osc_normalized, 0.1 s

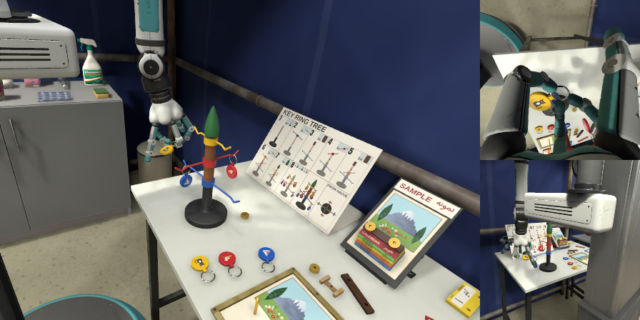R 449 68 901, 24 -10 -96, 44 -87 20, 26, tips 0 -21 132, 97 -32 141, 12 17 132, -13 17 132, -100 -32 140. Base. Camera 35 -673 1291, 62 64 -45, 76 -64 11

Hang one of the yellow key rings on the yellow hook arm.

[0.010, -0.019, 0.068, 0.006, -0.051, -0.167, 0.85, 0.000, 0.000, 0.000, 0.000, 0.000, 0.000, 0.000, 0.000, 0.000, 0.000, 0.000, 0.000, 0.000, 0.000, 0.000, 0.000, 0.000, 0.000]
